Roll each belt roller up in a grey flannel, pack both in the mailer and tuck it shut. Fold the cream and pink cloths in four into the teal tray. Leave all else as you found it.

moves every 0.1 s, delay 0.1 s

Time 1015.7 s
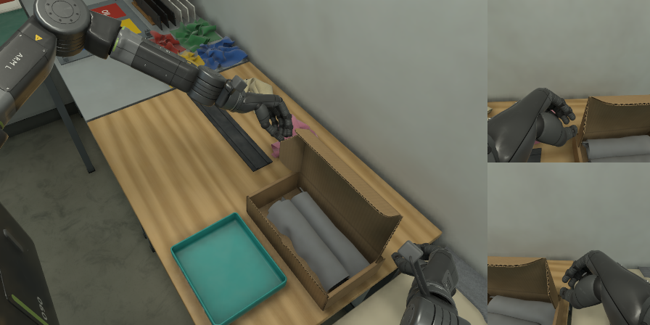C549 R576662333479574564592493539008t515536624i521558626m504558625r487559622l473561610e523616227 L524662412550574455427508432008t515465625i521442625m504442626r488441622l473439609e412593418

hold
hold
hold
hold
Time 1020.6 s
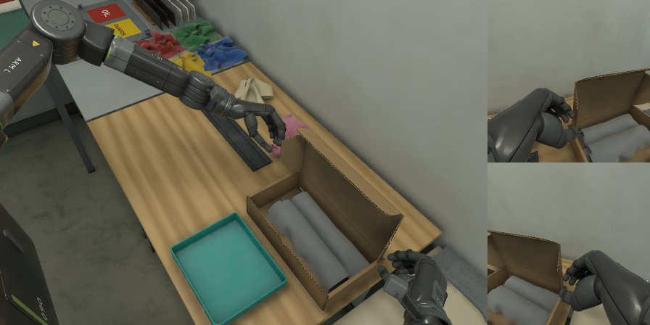C549 R570665330471574561576479561017t515531624i521563626m504563625r487563622l472566610e520625223 L519665408544574449413521455017t515469625i521437625m504437626r488437622l473435609e408599421

R511497509502492493500 L512498508505508495500i500497500r500497500l500497500
R511497510502492493500t500496500i500504500m500504500r500504500l500504500 L514498508505507496500t500504500i500496501m500496500r500496500l500496500
R511498510502492493500t500497500m500503500 L514498507506507496500t500503500m500497500r500497500l500497500
R510498510501493493500t500497500i500503500m500503500r500503500l500503500 L513498506506507496500t501503500i500497500m500497500r500497500l500496500
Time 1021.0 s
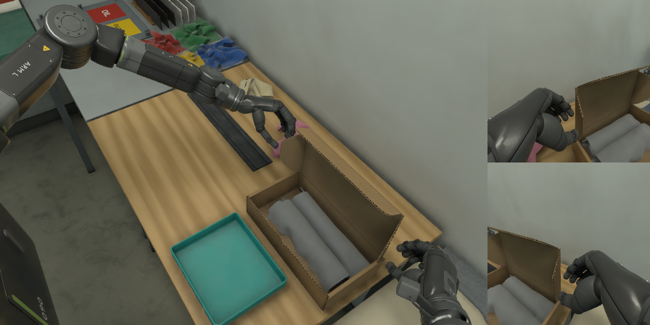C549 R575665334472575560566470569026t515527624i521567626m504567625r487568622l472570610e521630231 L525665412543575450410529467026t514473625i521432626m504433626r488432622l473430609e414602418

R509498509501493493500 L512498505506507496500
R508498510502493492500t500498500i500502500m500502500r500502500l500502500 L512497503506507495500t500502500i500498500m500498500r500498500l500498500
R506498511502493492500i500502500 L513498502506507495500t500502500i500498500
R504498511501494493500t500498500i500502500m500502500r500502500l500502500 L512498500506506496500t500502500i500498500m500498500r500498500l500498500
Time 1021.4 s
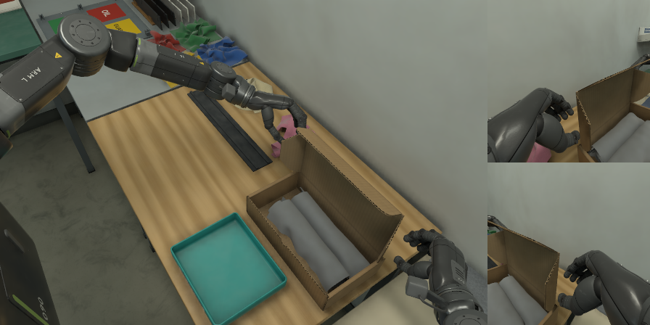C549 R579665338474577558555462575031t515524624i521570626m504570625r487570622l472572610e522633240 L531664414542577452409537480031t515476625i521430626m504430626r488430622l473428609e420605416

R502497510500496495500 L509499499504504497500
R499498509500498497500 L506499497502502498500
R496499508 L503498494501501499500t500501500
R493499507 L502498492
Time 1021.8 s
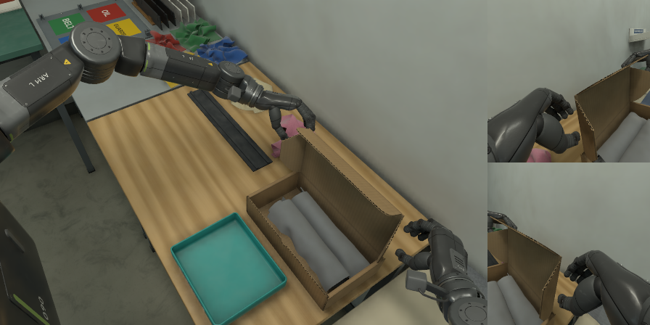C549 R580664342475578558550459577033t514523624i521571626m504571625r487572622l472573610e522633245 L534664413542577453410541486033t515477624i521429626m504429626r488428622l473426609e424607414

R491499507 L502498490
R491499506 L502499489
R491499506e502497501 L503499490
R492499505 L502499490
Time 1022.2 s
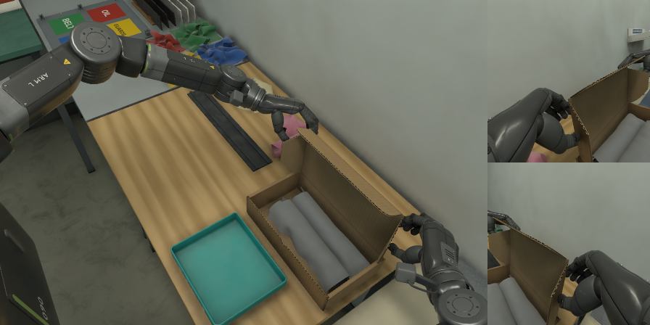C549 R576665345475578558550459577033t514523624i521571626m504571625r487572622l472573610e522633244 L536664409543578453410541486034t515478624i521429626m504429626r488428622l473426609e424606414

R494498505t501499500 L502499492
R495498503 L501499495t501499500
hold
hold
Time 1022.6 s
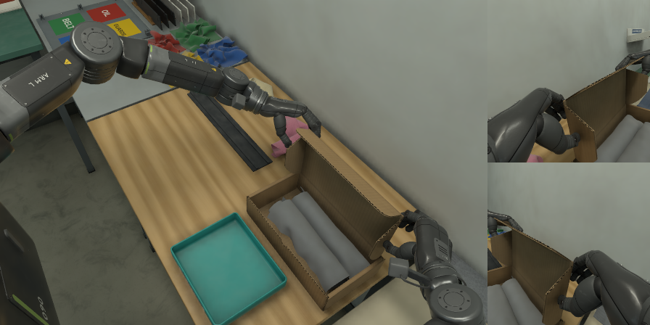C549 R575664346475578558550459577035t514521624i521571626m504571625r487572622l472573610e522633244 L536664407542578453410541486034t514479625i521429626m504429626r488428622l473426609e425606413

Rt502501500
Lt502498500
hold
hold
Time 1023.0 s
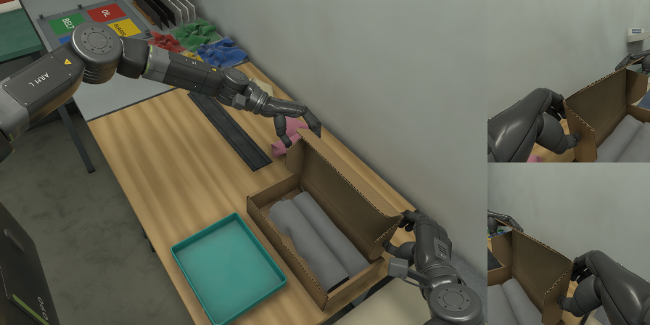C549 R575664346475578558550459577035t514521624i521571626m504571625r487572622l472573610e522633244 L536664407542578453410541486034t514478625i521429626m504429626r488428622l473426609e425606413

Rt502502500
hold
hold
Rt502502500
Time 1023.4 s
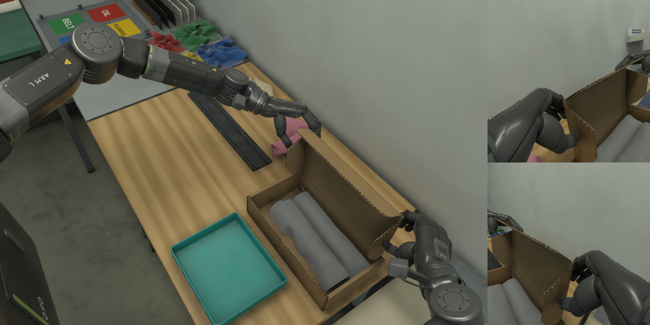C549 R575664346475578558550459577035t515522624i521571626m504571625r487572622l472573610e522633244 L536664407542578453410541486034t515478625i521429626m504429626r488428622l473426609e425606413

hold
hold
Rt502502500
hold
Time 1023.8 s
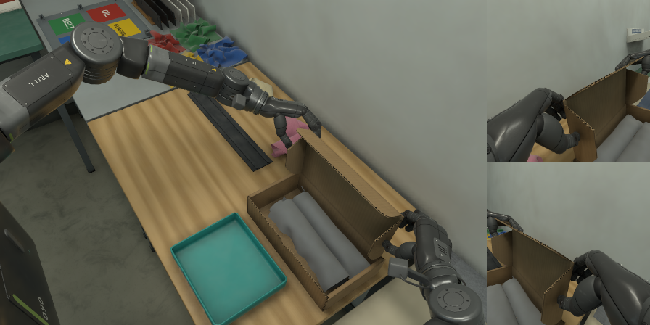C549 R575664346475578558550459577034t515522625i521571626m504571625r487572622l472573610e522633244 L536664407542578453410541486034t515478625i521429626m504429626r488428622l473426609e425606413

Lt502499500
hold
hold
Lt503499499
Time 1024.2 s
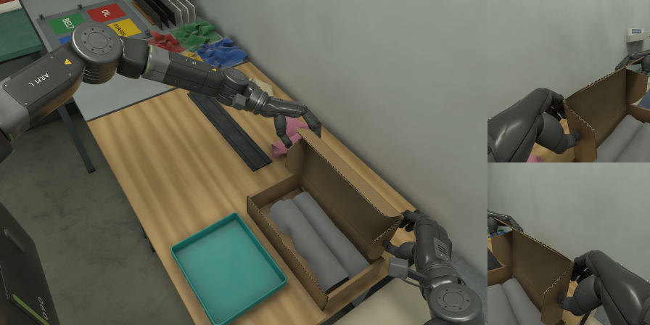C549 R575664346475578558550459577034t515522625i521571626m504571625r487572622l472573610e522633244 L536664407542578453410541486034t515478625i521429626m504429626r488428622l473426609e425606413

Rt502502499
hold
hold
hold
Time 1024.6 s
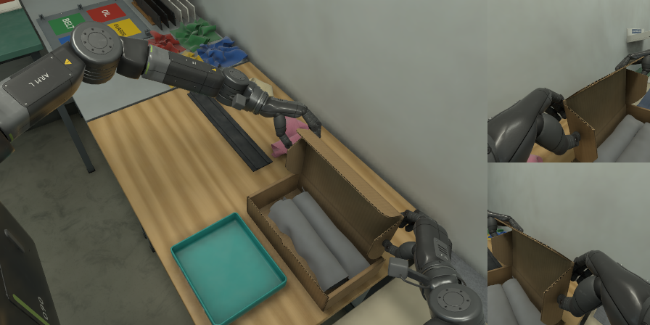C549 R575664346475578558550459577034t515522624i521571626m504571625r487572622l472573610e522633244 L536664407542578453410541486034t516478624i521429626m504429626r488428622l473426609e425606413

hold
Lt501499501
Rt501502500
hold
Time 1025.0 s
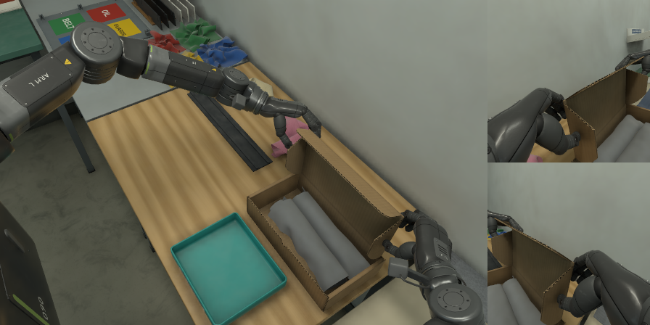C549 R575664346475578558550459577034t515523624i521571626m504571625r487572622l472573610e522633244 L536664407542578453410541486034t516478624i521429626m504429626r488428622l473426609e425606413

Rt501502501
Lt500499500
Rt501501500
Rt501501500
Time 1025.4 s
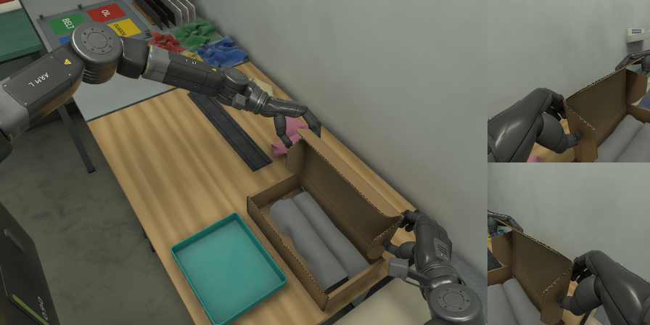C549 R575664346475578558550459577033t516523625i521571626m504571625r487572622l472573610e522633244 L536664407542578453410541486034t515478625i521429626m504429626r488428622l473426609e425606413

hold
hold
hold
hold
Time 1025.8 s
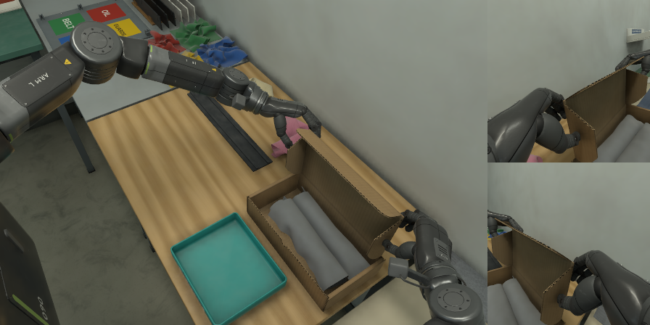C549 R575664346475578558550459577033t516523625i521571626m504571625r487572622l472573610e522633244 L536664407542578453410541486033t515478625i521429626m504429626r488428622l473426609e425606413

Rt500500499
hold
hold
hold
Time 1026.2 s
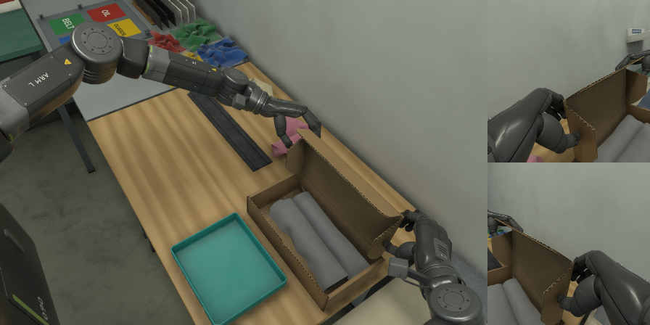C549 R575664346475578558550459577034t515522624i521571626m504571625r487572622l472573610e522633244 L536664407542578453410541486033t515478625i521429626m504429626r488428622l473426609e425606413

Lt500499499
hold
Rt501500501
hold
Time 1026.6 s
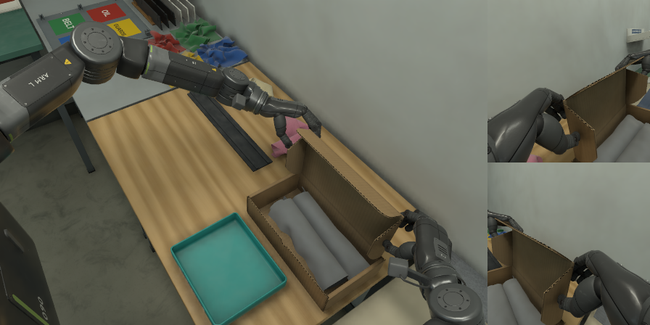C549 R575664346475578558550459577034t515522624i521571626m504571625r487572622l472573610e522633244 L536664407542578453410541486033t515478624i521429626m504429626r488428622l473426609e425606413

hold
hold
hold
hold
Rt500501500 Lt500499501
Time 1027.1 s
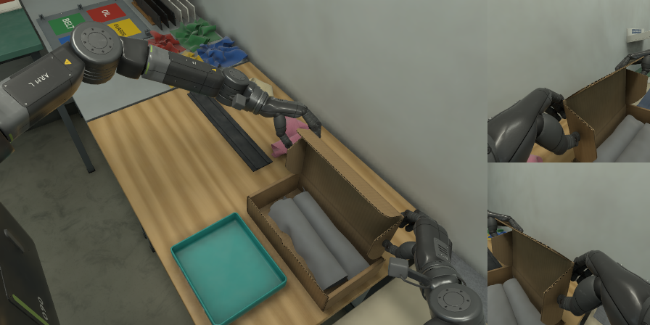C549 R575664346475578558550459577034t515522625i521571626m504571625r487572622l472573610e522633244 L536664407542578453410541486033t515478624i521429626m504429626r488428622l473426609e425606413

hold
hold
R499499500
Lt501500500
hold
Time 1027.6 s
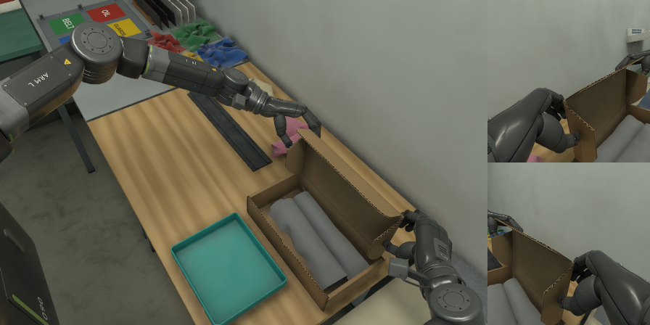C549 R575664346475578558550459577034t515523625i521571626m504571625r487572622l472573610e522633244 L536664407542578453410541486033t515477625i521429626m504429626r488428622l473426609e425606413

hold
Rt501500499
hold
hold
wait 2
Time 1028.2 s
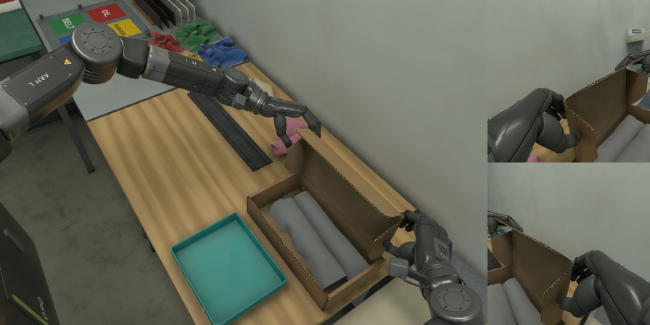C549 R575664346475578558550459577034t515522624i521571626m504571625r487572622l472573610e522633244 L536664407542578453410541486034t515478625i521429626m504429626r488428622l473426609e425606413

hold
Lt501500499
Rt501501501
hold
hold
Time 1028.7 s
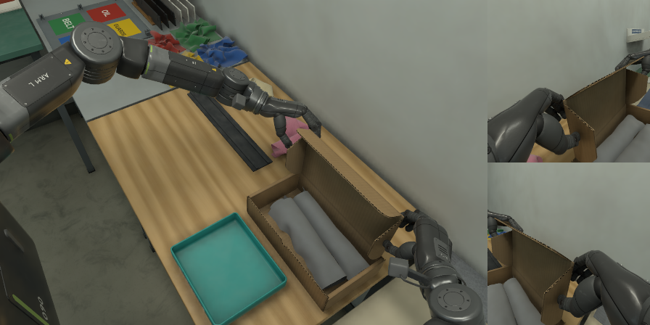C549 R575664346475578558550459577034t515522625i521571626m504571625r487572622l472573610e522633244 L536664407542578453410541486034t515478624i521429626m504429626r488428622l473426609e425606413

hold
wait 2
Lt501499501
hold
hold
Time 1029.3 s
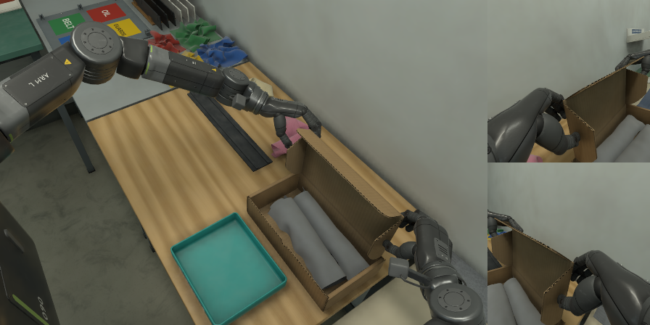C549 R575664346475578558550459577034t515522625i521571626m504571625r487572622l472573610e522633244 L536664407542578453410541486034t515478625i521429626m504429626r488428622l473426609e425606413

hold
hold
Rt501500499
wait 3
Rt501501500
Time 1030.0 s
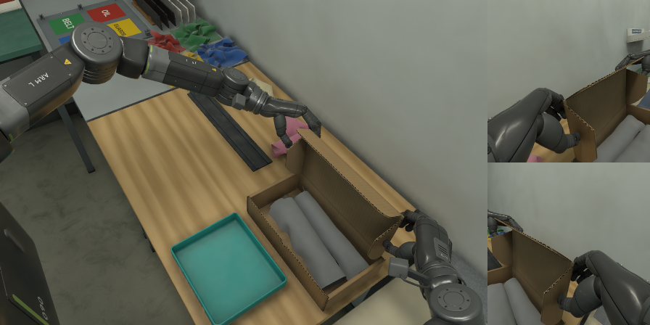C549 R575664346475578558550459577034t515522624i521571626m504571625r487572622l472573610e522633244 L536664407542578453410541486034t515478625i521429626m504429626r488428622l473426609e425606413

R497499499 L498499498
R495499498501499499500 L496499497501500499500
R493499496501499498500 L493499495502500498500
R491499494502500497500t501501501 L491500494502500497500
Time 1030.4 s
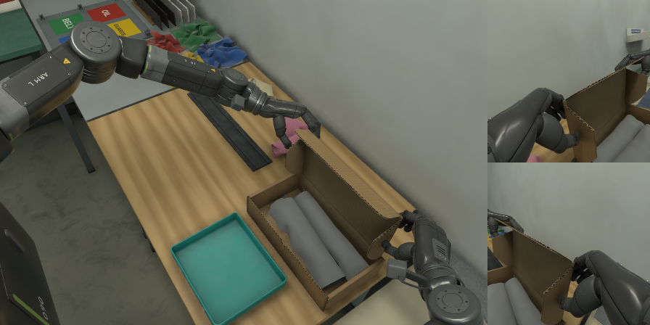C549 R574665346476578558548458577034t515522624i521571626m504571625r487572622l472573610e522634242 L535664406543578454410542486033t515477625i521429626m504429626r488428622l473426609e423606414

R489499494502500497500 L489500493502500497500
R489499494502500497500 L489500493502500497500t502500500
R489500494502500497500 L489500493502500496500t502501499
R490500494503500497500 L490501494502500496500
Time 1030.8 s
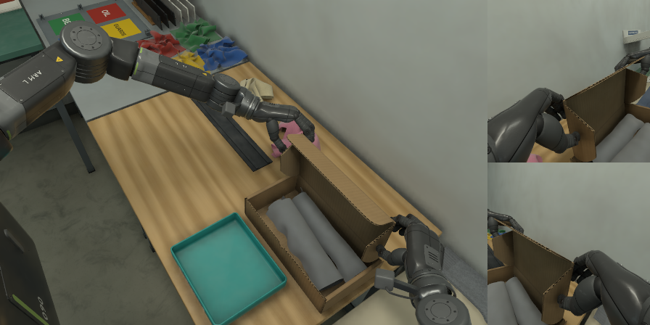C549 R570665343479577560547454575034t515523625i521571626m504571625r487572622l472573610e521635236 L532665403547577457412546488033t515477624i521429626m504429626r488428622l473426609e417609418

R489502494503500496500 L489502494502500496500
R489503493503500496500 L489502493503500496500
R489504493503500496500 L489503493503500496500
R489504494503499496500 L490504493502500496500
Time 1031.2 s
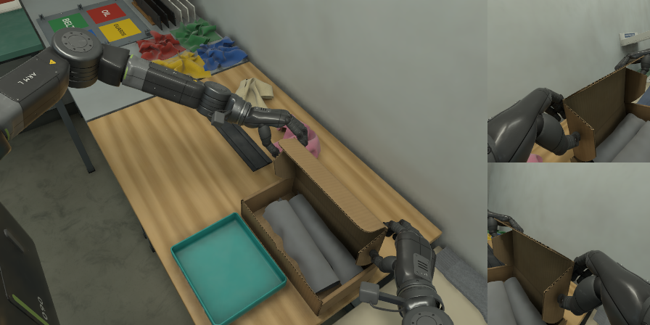C549 R566666341484575564544448573034t515523625i521572626m504571625r487572622l472573610e518638230 L528666401551576460415552489034t516478624i521428626m504429626r488428622l473426609e410615420

R489504494502499496500t501499499 L490505493502500496500t500500501
R489505494502500496500 L490505493503500496500
R490506494503500496500 L490505494503500496500
R490506495503500496500i501498499 L490506494502500495500
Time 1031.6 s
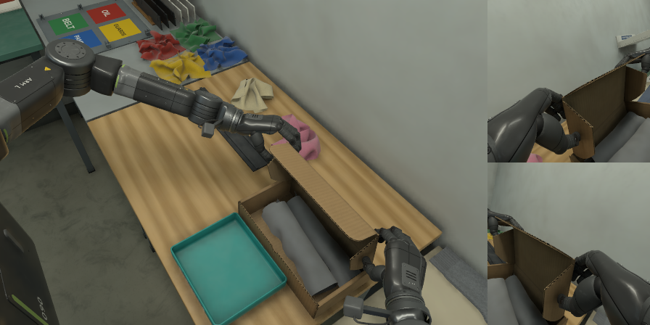C549 R563668338488574566540443571034t515523624i521573626m504571625r487572622l472573610e515642226 L524668398555574463418557492035t516478624i521427626m504429626r488428622l473426609e404622421

R490506495503500496500 L491507494502501495500i500502499
R491507495503500496500 L491508494503501496500i500503499
R492507495502500496500t500502500i500497500r500496500l500496500 L492507495503500496500
R492507496502500497500t500506500i499495500m500498500r500494500l500495500 L492508495502500496500
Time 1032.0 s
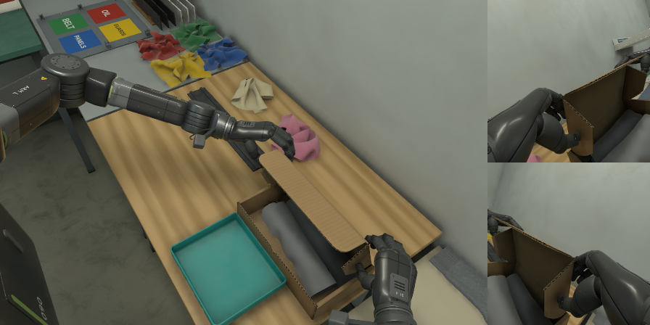C549 R560671336493572569537438569034t515523624i522572625m504571625r487571622l472573610e512647223 L521671396560572465422562494034t515478624i521428625m504429626r488428622l473426609e399630420

R492507496502500497500t500508499r500495500e493509496 L493508496502500496500i500503500
R493508496503500496500i499495499e493510497 L493508496502500497500t499500500
R494508496502500496500t501504499i500495499m500498499r500498500l500497500e493511498 L494508496502500497500i499504500
R494508497502500497500t501501500m500499500r500498500e493511499 L495508496502500497500
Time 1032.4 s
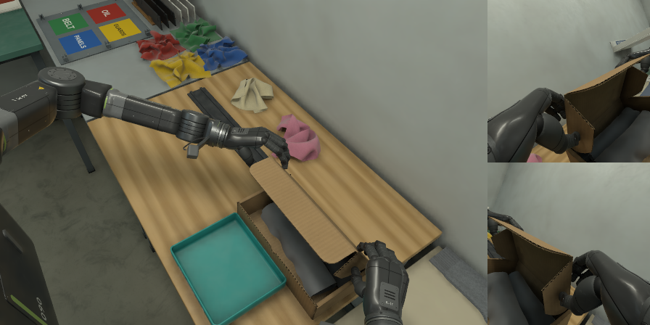C549 R557674335496570571534434567027t515528623i521571625m504569625r487566622l472568610e509650221 L518674395563570467425566496034t515478624i521428625m504429626r488428622l473426609e396637419

R494507497502500497500t500499501i500496500e492511499 L495508496502500497500
R495507498502500497500t500498501i500497500 L495508497502500497500t501500500
R495508498t500498500 L495508497
R496508498501500498500t501498500 L496508497501500498500i501502500
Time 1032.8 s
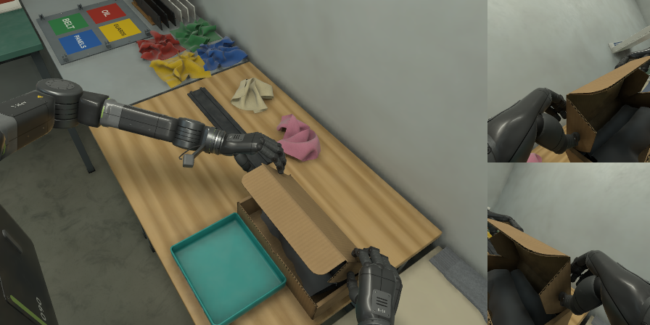C549 R555677334499568573531431565028t514526624i521570626m504569625r487564622l472566610e506655220 L517677394566569469428569498033t515478624i520429625m504429626r488428622l473426609e393643417

R496507498502500498500i500499500 L496507497501500497500
R496506498502500498500m500501500 L496506498502500497500
R496505498501500498500t500498500 L497505498
R497504499 L498504498501500499500
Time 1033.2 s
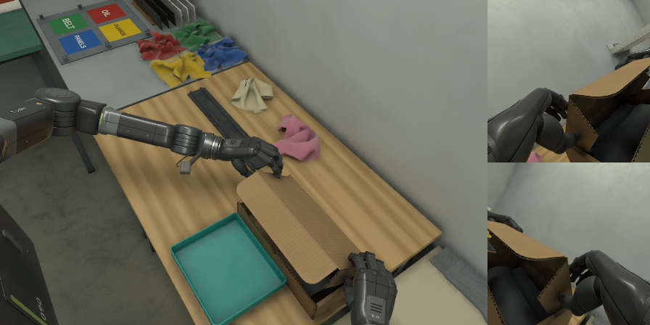C549 R554680333501567575529428564030t515525624i521570626m504569625r487564622l472566610e503658220 L515680393568567471430571500033t515478624i521429626m504429626r488428622l473426609e391647415

R498502499501500499500
L499501499i500501499
R499500500
R499500500
